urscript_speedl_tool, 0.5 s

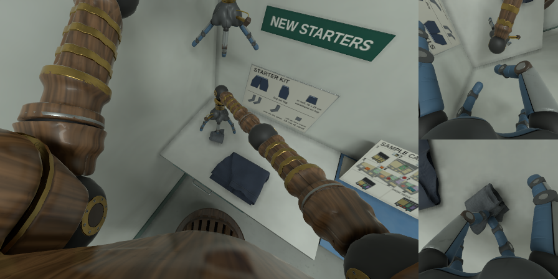R 59 875 611, -3 96 -28, 8 28 96, 1, tips 0 -10 180, 116 0 177, 0 10 179, -116 0 177. L 73 395 750, 0 100 0, -11 0 -99, 46, tips 0 32 179, 146 0 157, 0 -33 179, -146 0 158. Base. Head 10 58. Camera 1734, 0 85 52, 100 0 0

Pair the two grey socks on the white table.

speedl(in_tool([-0.002, 0.020, 0.011, -0.03, -0.02, -0.01]), a=5) # right
rq_move(255) # right
set_thumb([0.000, 0.000, 0.000]) # right
set_index([0.000, 0.000, 0.000]) # right
set_middle([0.000, 0.000, 0.000]) # right
set_ring([0.000, 0.000, 0.000]) # right
speedl(in_tool([-0.001, 0.000, 0.000, 0.00, 0.00, 0.00]), a=5) # left
rq_move(195) # left
set_thumb([0.000, 0.000, 0.000]) # left
set_index([0.000, 0.000, 0.000]) # left
set_middle([0.000, 0.000, 0.000]) # left
set_ring([0.000, 0.000, 0.000]) # left
set_base([0.000, 0.000, 0.000])
set_head([0.00, 0.00])
